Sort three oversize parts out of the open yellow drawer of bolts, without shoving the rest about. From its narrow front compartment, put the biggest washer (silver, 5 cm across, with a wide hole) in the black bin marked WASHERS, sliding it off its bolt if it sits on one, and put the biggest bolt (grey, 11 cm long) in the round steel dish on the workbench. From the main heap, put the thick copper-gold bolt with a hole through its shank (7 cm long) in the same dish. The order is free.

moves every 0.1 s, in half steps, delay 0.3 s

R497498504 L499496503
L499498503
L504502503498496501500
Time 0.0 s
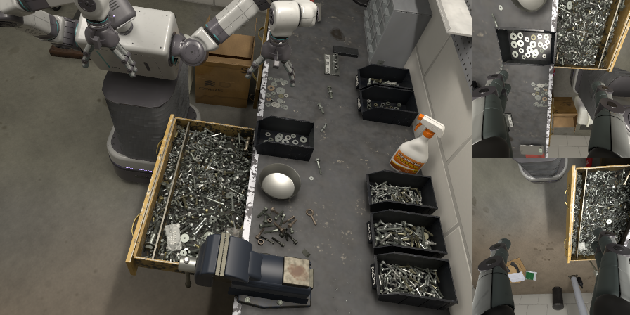C554 R419703479500600500599500487126t500425646i512574647m488574647e337680515 L547716492500600500401500513126t500575645i512426647m488426647e540691580

L510510501497490504500e515516494
R499496503 L516520500497482506500e526528490
L523532496498476508500e533538489
L527540492497470511500e538548486
L526550485498466513500e542558481
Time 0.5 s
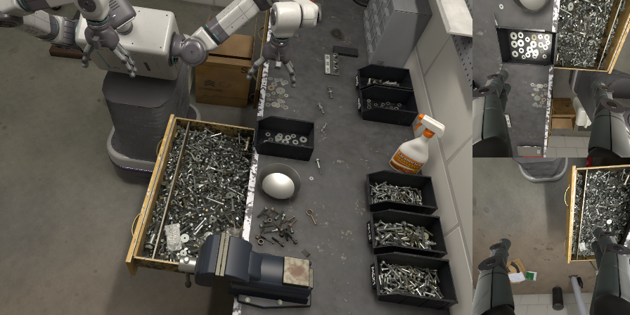C554 R419703479500600500599500487126t500425646i512574647m488574647e337680515 L548718492498600499400498508126t500575645i512426647m488426647e543694581

L523560476499462514500e545568475
L516566468500460516500e545574466
L508572457503456517500e545580457
L496574447506456515500e541580445
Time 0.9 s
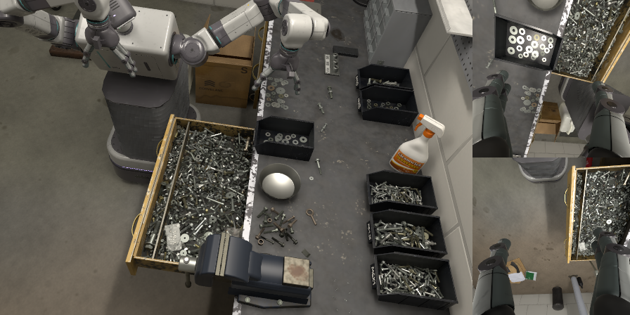C554 R419703479500600500599500487126t500425646i512574647m488574647e338680515 L554727489491600496401490487126t500575645i512426647m488426647e550703579

L481572437507458512500e535580432
L466566427508458510500e528578423
L451558420508458510500e519570411
L438550413508460507500e511562400
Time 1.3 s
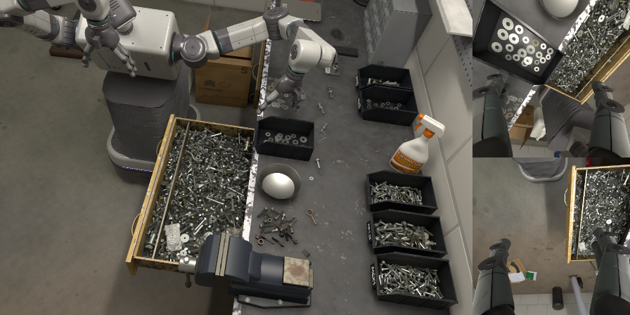C554 R419702479500600500599500487126t500425646i512574647m488574647e337680515 L556744479480598493413479456126t500575645i512426647m488426647e559720571

L429534414508462502500e502546401
L420522414506464499500e494532395
L413512418504466495500
L412500425502468492500e479512402
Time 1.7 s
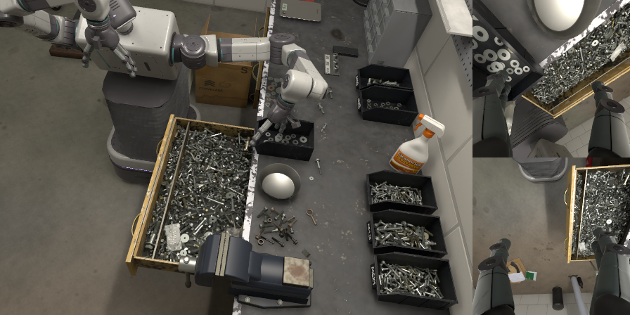C554 R419703479500600500599500487126t500425646i512574647m488574647e337680515 L546758461475597492432477430126t500575645i512426647m488426647e564736553

L413490430500468491500e475500406
L419480440497470490500e472484417
L426478450494474490500e470482430
L432474456492476490500e469480437
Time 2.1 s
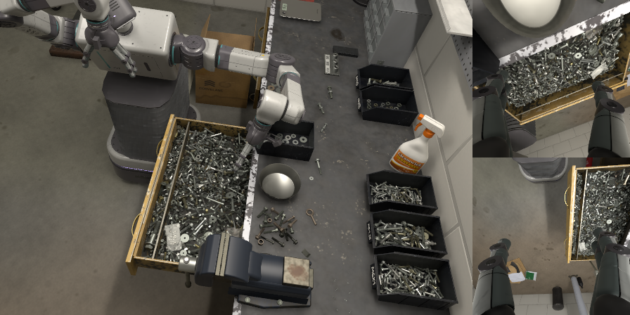C554 R419703479500600500599500487126t500425646i512574647m488574647e337680516 L528762442480598491452482414126t500575645i512426647m488426647e561741532

L442474466492480490500e472476449
L451476474493482492500
L462480482494486494500
L475486489495492496500
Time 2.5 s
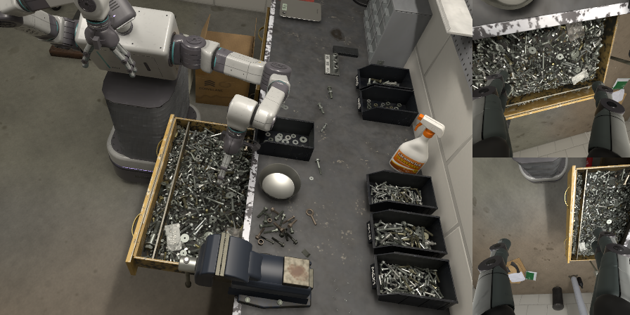C554 R419702479500600500599500487126t500425646i512574647m488574647e337680516 L512758429490598485470482406126t500575645i512426647m488426647e555737517

L488492495496496497500
L496494500
hold
hold
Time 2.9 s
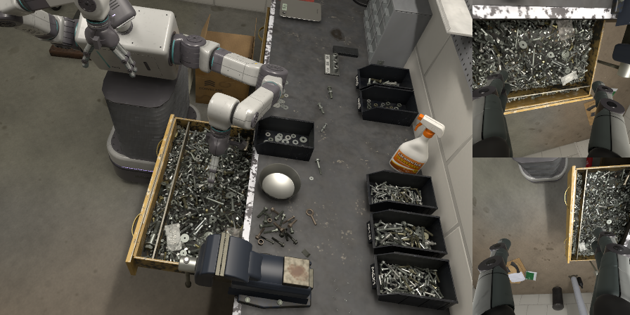C554 R419703479500600500599500487126t500425646i512574647m488574647e337680516 L504754424497598480479480404126t500575645i512426647m488426647e551734510

hold
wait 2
L497494504
hold
L497494504
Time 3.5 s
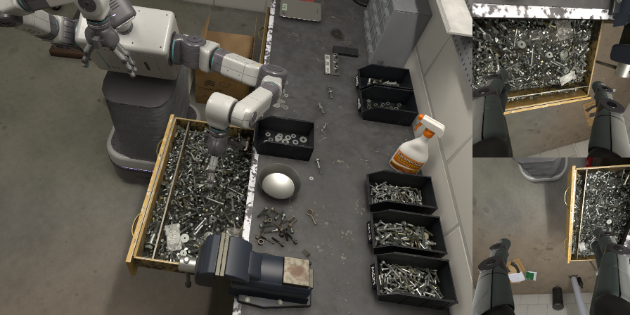C554 R419703479500600500599500487126t500425646i512574647m488574647e337680516 L504754424497598479479479404126t500575645i512426647m488426647e551734509

hold
hold
L474512487502500499500t500497500i500503500m500503500
L449528471504500500500t500491500i500509500m500509500e468492456
L434542459506500499500t500488500i500512500m500512500
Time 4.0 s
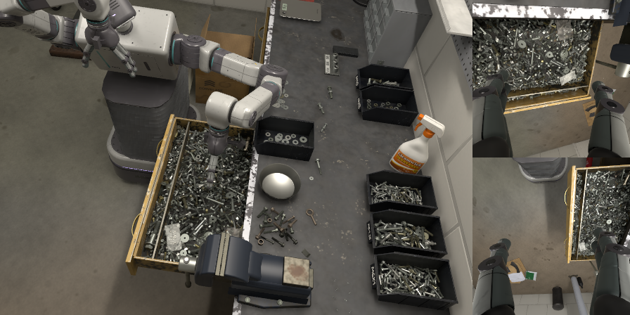C554 R419703479500600500599500487126t500425646i512574647m488574647e337680516 L503754424497598479479479404126t500575645i512426647m488426647e551733509

L429544455506500499500t500489500i500511500m500511500
L427546456506500499500t500492500i500511500m500511500
L427546456504500500500t500494500i500511500m500511500
L426546454504500500500t500495500i500511500m500511500
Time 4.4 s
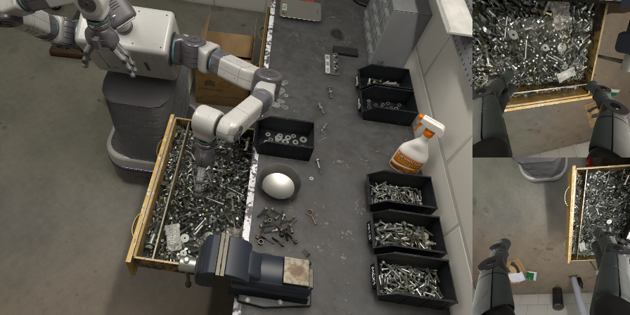C554 R419703479500600500599500487126t500425646i512574647m488574647e337680515 L493761417498599483479483404112t500565646i512436647m488436647e545732502

L425546452506500499500t500494500i500511500m500511500
L425546452506500499500t500493500i500511500m500511500
L426548454506500499500t500492500i500511500m500511500
L429548455504500500500t500492500i500511500m500511500
